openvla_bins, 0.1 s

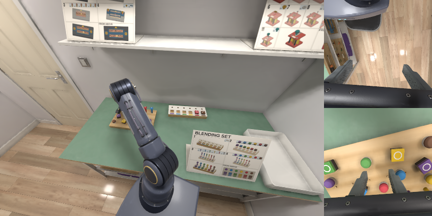R -275 67 916, 1 69 73, -96 -21 21, 46. L -364 457 247, 0 70 72, -39 66 -64, 110. Base. Head -67 46. Camera 1606, 0 -70 -72

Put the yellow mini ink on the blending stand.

115 132 129 127 129 129 106 128 128 128 128 128 128 255 128 128 128 128 128
